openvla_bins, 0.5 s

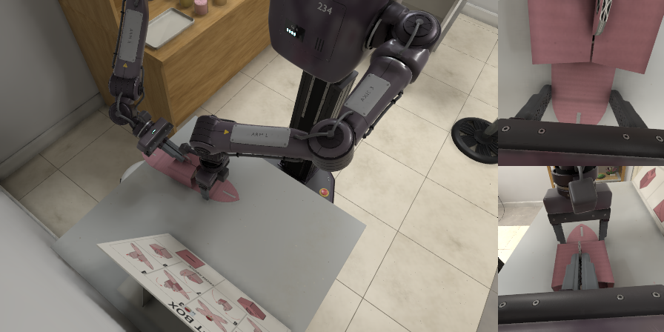R -203 -28 1013, 77 61 16, -48 73 -48, 2. L -109 58 1046, -6 52 85, 48 -73 48, 83. Base. Camera 938, 6 -52 -85

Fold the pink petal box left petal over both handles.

128 128 128 128 128 128 0 121 110 105 152 90 153 186 128 128 128
